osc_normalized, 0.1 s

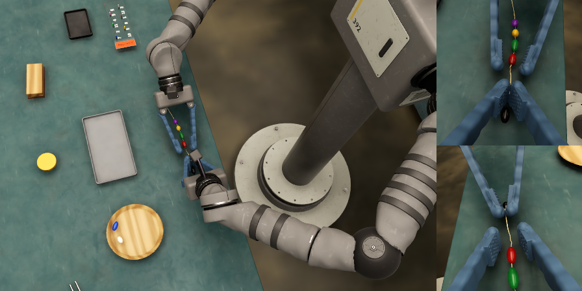R 555 21 19, 2 86 -51, 100 -2 0, 22. L 555 70 25, 0 -72 -70, -100 1 0, 0. Camera 752 478 1203, -22 -34 -92, -94 33 10

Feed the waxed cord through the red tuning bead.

[0.000, 0.008, 0.000, -0.003, 0.003, 0.004, 0.65, 0.000, 0.000, 0.000, 0.000, 0.000, 0.000, 1.00]
